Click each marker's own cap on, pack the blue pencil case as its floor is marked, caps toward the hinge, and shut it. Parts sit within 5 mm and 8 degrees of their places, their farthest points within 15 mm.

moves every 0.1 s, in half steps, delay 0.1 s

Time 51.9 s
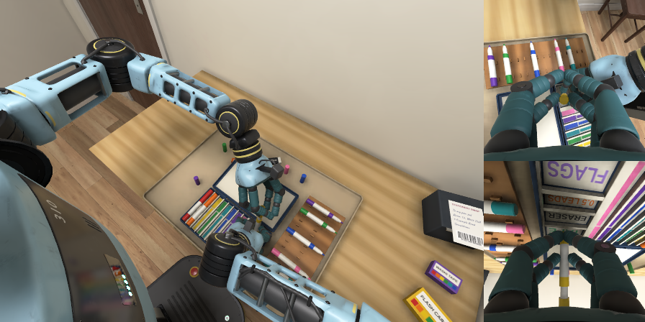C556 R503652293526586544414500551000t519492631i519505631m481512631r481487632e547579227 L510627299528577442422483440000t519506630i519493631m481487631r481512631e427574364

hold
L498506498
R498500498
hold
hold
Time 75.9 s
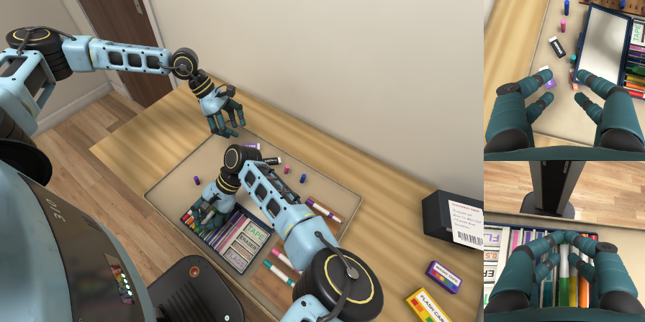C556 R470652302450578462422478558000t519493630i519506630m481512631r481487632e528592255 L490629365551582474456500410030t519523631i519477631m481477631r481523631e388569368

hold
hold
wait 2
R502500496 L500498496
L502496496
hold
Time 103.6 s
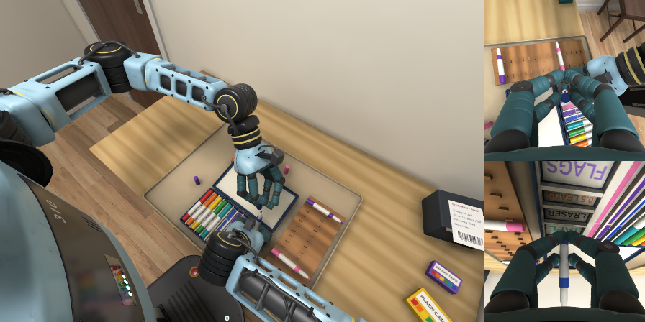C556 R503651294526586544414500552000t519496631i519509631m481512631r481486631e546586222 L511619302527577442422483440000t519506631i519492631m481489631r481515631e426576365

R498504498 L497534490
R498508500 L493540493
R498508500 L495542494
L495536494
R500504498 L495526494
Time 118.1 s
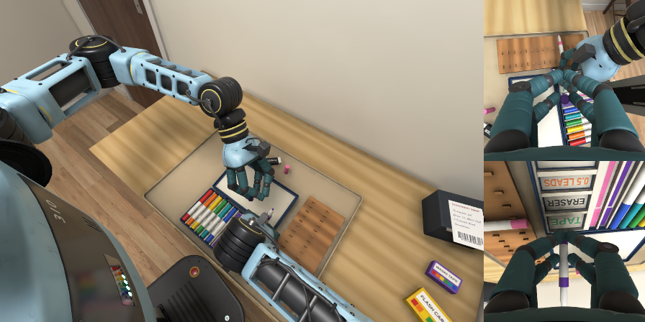C556 R506648294521589540420492560000t519495631i519508631m481512631r481486631e547582220 L506618306531578445424485437000t519504631i519491630m481488631r481514631e419574367

R487514493503488488500 L513504486498504500500
R493510495
R498504496500498498500
R498502498
hold
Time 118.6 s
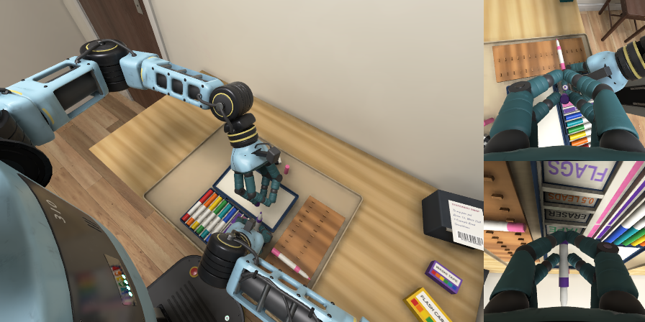C556 R503651293526586545414500551000t519495631i519508631m481512631r481486631e546585222 L509619304528577443422484439000t519504631i519491630m481488631r481514631e423575366

hold
hold
hold
hold
L496500500
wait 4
L508500485
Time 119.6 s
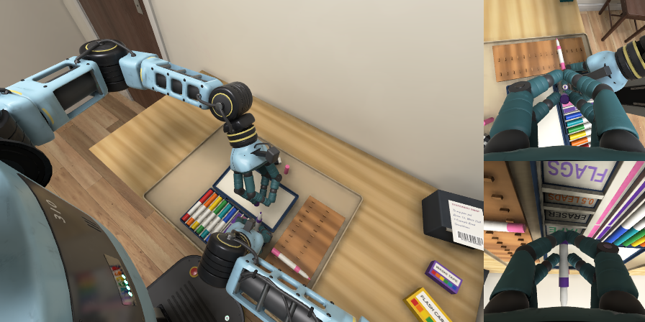C556 R503651293526586544414500551000t519495631i519508631m481512631r481486631e546585223 L508619304528577443422484439000t519504631i519491630m481488631r481514631e422575366

L517502474500502502500
L519508472
L511514477
R500502500 L502526484i500503499
L497534490
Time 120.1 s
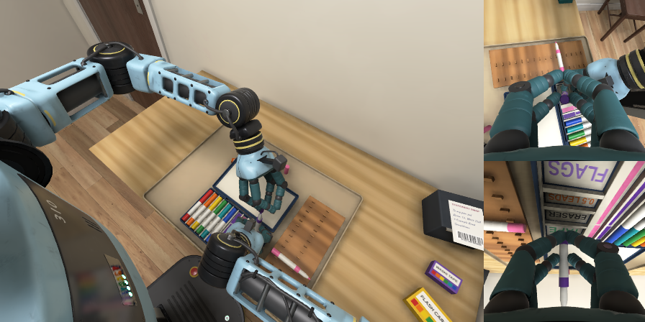C556 R503651293526586544414500551000t519495631i519508631m481512631r481486631e546585223 L511621300527577443422483440000t519504631i519491630m481488631r481514631e427576364

R498504500 L495540493
R498506498 L495540494
L495534494
R500504498 L496526496
hold
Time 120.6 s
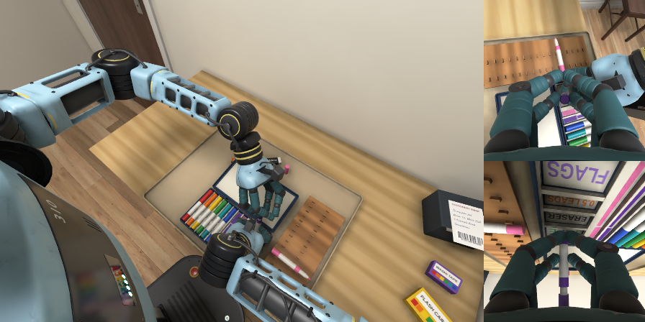C556 R503652293526586544414500551000t519495631i519508631m481512631r481486631e546585223 L511628299527577443422483440000t519504631i519491630m481488631r481514631e427579363

L498506498
hold
hold
hold
L498496498t500500499i500502499m500505498r500495498
L500492498t500505500i500498500m500501499r500498499
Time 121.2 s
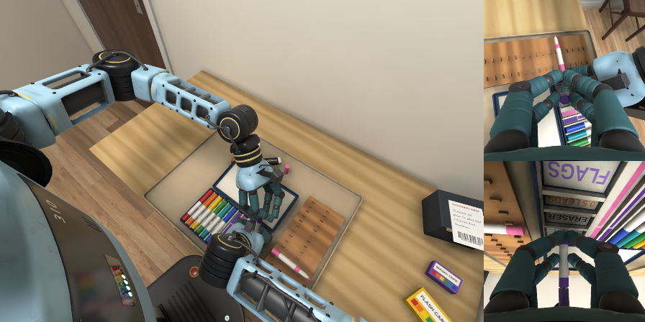C556 R503652293526586544414500551000t519495631i519508631m481512631r481486631e546585223 L510630299527577443422483440000t519504631i519491630m481488631r481514631e427580363

L500486500t500511501i500493501m500498500r500501500
L500478502t500512501i500491501m500496500r500502500
L500474504r500502500
L500472504t500504500i500496500
L500478502t500501500i500499500
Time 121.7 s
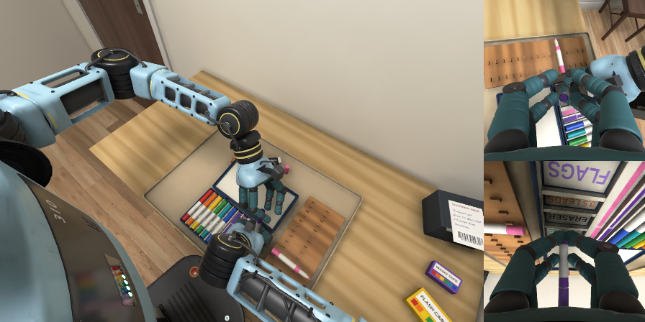C556 R503652293526586544414500551000t519495631i519508631m481512631r481486631e546585223 L511626299527577443422483440018t519517631i519483631m481484631r481516631e427579363

hold
Lt500499500
Li500501500
Lt500499500
hold
Lt500495500i500505500m500506500r500494500
L496500498500500498500
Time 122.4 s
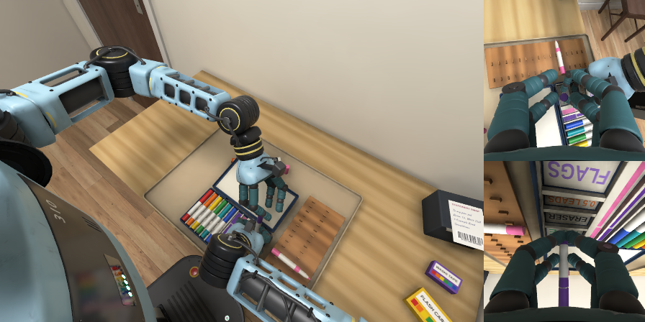C556 R503652293526586544414500551000t519495631i519508631m481512631r481486631e546585223 L511624299527577443422483440017t519516631i519484631m481484631r481516631e427578364

Lt500494500i500505500
L496504498t500494500i500505500m500506500r500494500
Rt500501499 L496510498t500495500i500505500m500506500r500494500
L496516498t500494500i500505500m500506500r500494500
L496520496i500505500e498504500
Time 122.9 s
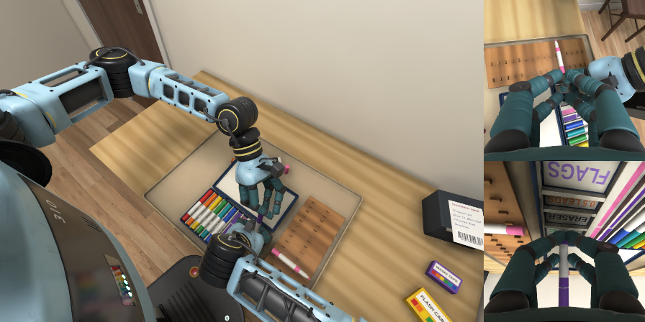C556 R503652293526586544414500551000t519495631i519508631m481512631r481486631e546585223 L511625299528577443422483440000t519508631i519491631m481492631r481507632e426579364

R498500500t500502499 L498520496t500497499i500503499m500504498r500496498e504504498
L496520496t500494497i500509496m500510496r500490495e504504498
L498524496t500496498i500506497m500507497r500492497
L498526496m500507498
Li500506498
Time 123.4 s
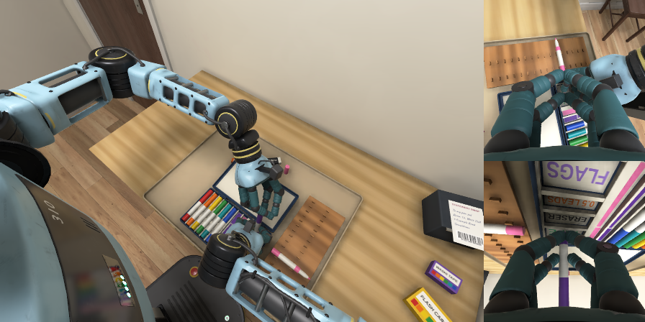C556 R503652293526586544414500551000t519495630i519508631m481512631r481486631e546585223 L510627299528577443422484440000t519505631i519493631m481494631r481507631e426579364

hold
L498514496i500505498m500506498
L498504496
L500488498498500500500r500493498
R500498498 L502472500
L500470500t500497499m500506498
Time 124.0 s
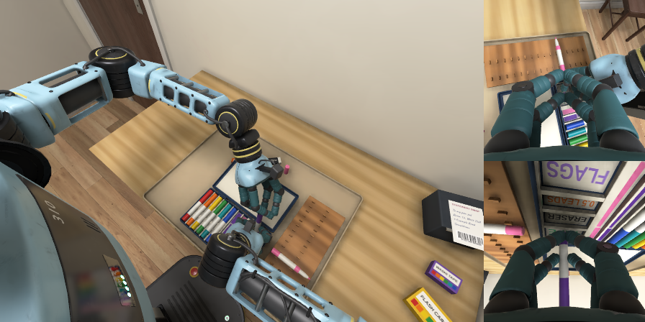C556 R503652293526586544414500551000t519495630i519508631m481512631r481486631e546585223 L510626299528577443422483440000t519505631i519493631m481494631r481506632e426578364

Lr500494497
Lt500498498m500506497
Ri500496498
Rt500503499 L500498500m500505497
Li500504498
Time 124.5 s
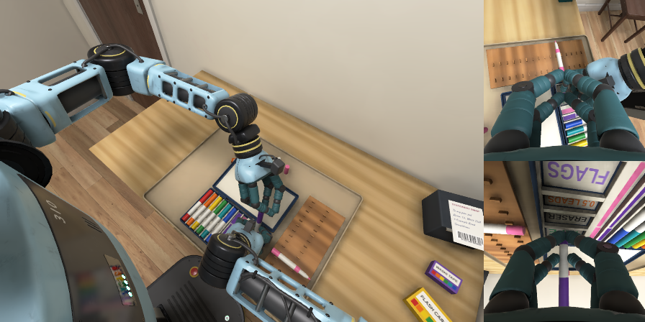C556 R503652293526586544414500551000t519495630i519508631m481512631r481486631e546585223 L510623300528577442422483440000t519506631i519493631m481494631r481506631e426577364

L500498500r500495498
R498494498t500502499 L503492506500498500500t500503500i500498499m500498499r500502499
R498488498 L508484515502496500500t500514501i500487500m500487500r500514500
R498478498498500500500 L521472544506486497500t500521501i500480501m500480501r500521500
R494472499496500502500 L537466574510478497500m500481500r500519500
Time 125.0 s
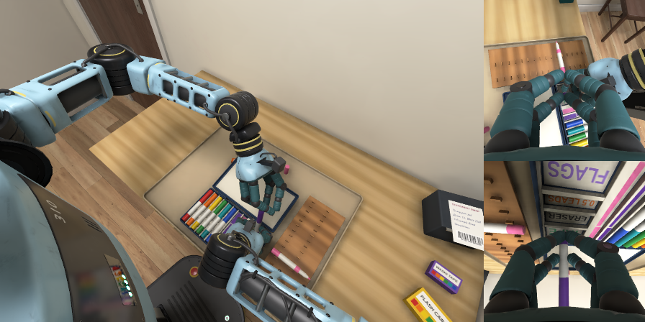C556 R503651293526586544414500551000t519495630i519508630m481512631r481486631e546585223 L511622301528577443422483439003t519510631i519490630m481491631r481509631e426577364

R486472500485500514500 L552472607512468497500i500489500m500488500
R476476499475500525500 L565484627513462494500m500495500r500505500
R464478498458498539500 L572512639515458494500m500499500r500501500e508488499
R452478499447498550500 L573540643517458494500t500499500e517498494
R444478500440496557500 L568578635517460494500e523516489
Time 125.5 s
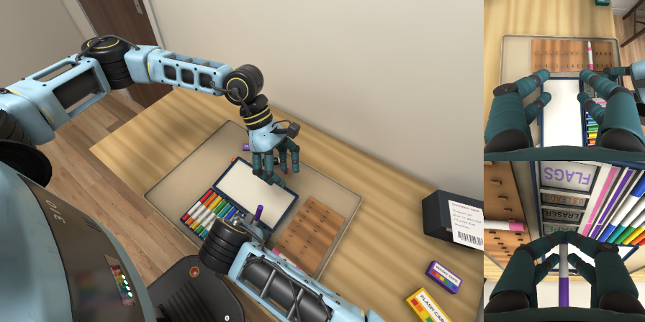C556 R500647293517593533414497551000t519495630i519508630m481512631r481486631e547582224 L522618321541580455436490424038t519527631i519473631m481473631r481527631e425573365

R442478503437496562500 L560610620515464494500i500501500m500501500r500499500e526536483
R442486505435496564500 L542624588512472497500e526544481
R442496507435498566500i500497498 L526620555510482497500
R447508508439498563500i500497498 L511592529
R451518508444498559500i500497499 L503560512
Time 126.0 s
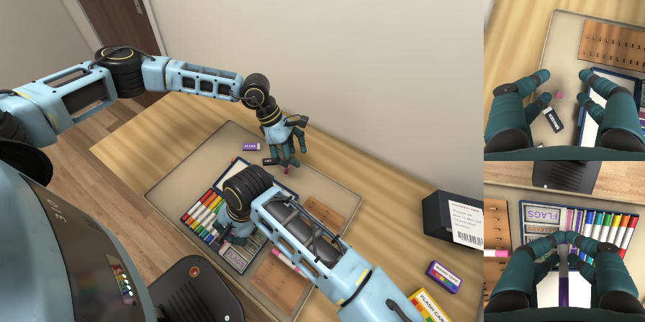C556 R489644292477597491417486554000t519495630i519508630m481512631r481486631e544582235 L533637343550582472454498411036t519526631i519474631m481474631r481526631e430579362

R462528504455498545500 L500532502
R472536503469498532500
R484538500482500518500
R494536499e483516514
R496526498
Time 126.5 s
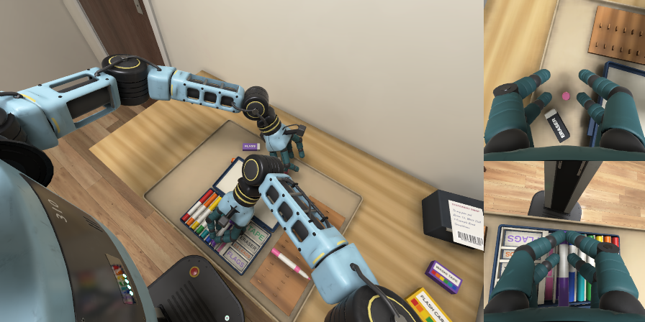C556 R481649293451579463422478558000t519495630i519508630m481512631r481486631e537591243 L534645345552582475456500410036t519526631i519474631m481474631r481526631e431582361

R500516498
hold
R500502498
hold
hold
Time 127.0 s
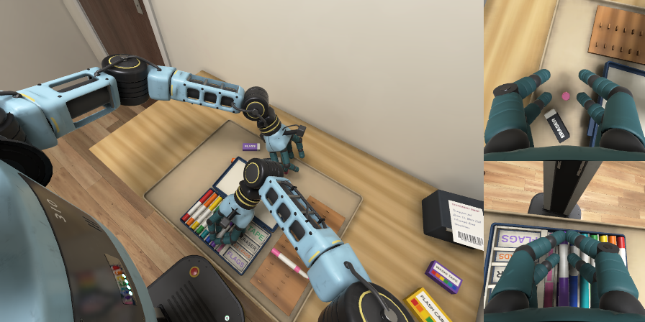C556 R481653293450578462422478559000t519495630i519508630m481512631r481486631e536592244 L534645345552582475456500410036t519526631i519474631m481474631r481526631e431582361

Rt500500499i500498499m500496499r500504499 L497508494t500494500i500505500m500505500r500495500
R498496498t500492501i500505501m500502500r500499500 L497518492
Rt500484501i500513501m500509500r500493500 L497528492t500494500i500505500m500505500r500495500
R500494498t500483501i500515501m500511500r500491500 L498530496t500494500i500505500m500505500r500495500
R500492498 L498526498t500494500i500505500m500505500r500495500
R500484498t500495500r500496500 L498518498t500494500i500505500m500505500r500495500
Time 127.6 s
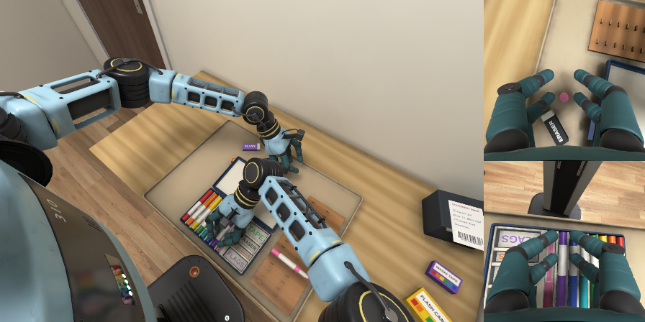C556 R481653293450578462422478559020t519481631i519517631m481518631r481481631e536592244 L534649344551582475456500410024t519519631i519479631m481479631r481521631e432584360

R502470498500504500500t500499500 Lt500494500i500505500m500505500r500495500
R507458495498510502500 Lt500494500i500505500m500505500r500495500
R521458490496524502500 L500500498t500494500i500505500m500505500r500495500
R534466484493540505500 L500500498t500494500i500505500m500505500r500495500
R550480476491556507500 Lt500494500i500505500m500501500r500499500
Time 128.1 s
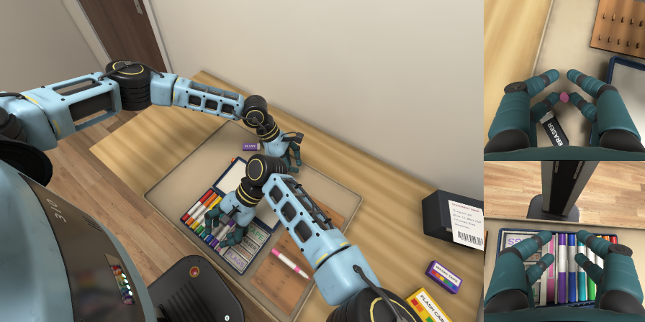C556 R482647293448577465425478563031t519477631i519523631m481523631r481477631e538590242 L534651345552582475456500410007t519510632i519486631m481486631r481514631e432585360

R559490473489566509500 Li500505500
R565496470487574512500e532494390 Li500505500m500500499r500500499
R567498470487576512500 L498498498i500505500
R569498470485578512500 L498492498t500496498i500504498m500505498r500495498
R569498470485578510500 L498482498t500495497i500505497m500507498r500493498
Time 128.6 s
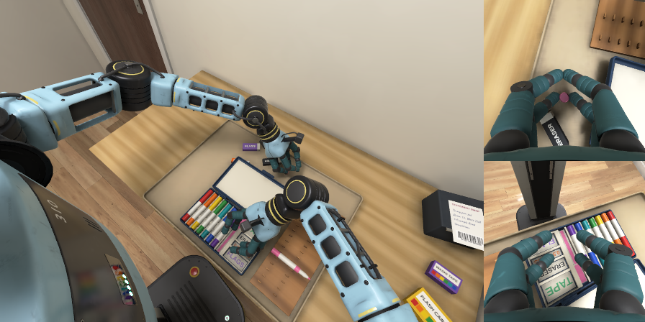C556 R493644288432572486461480590031t519477631i519523631m481523631r481477631e545589222 L534651344551582475456500410000t519505632i519491632m481486631r481514631e432585360

R569498472487578510500 L498456498
R569500472487578510500 L498432498t500496498
R571498472487578510500 L498414498
R571500472487578510500 L498410498
R569506472487576510500 L498428498
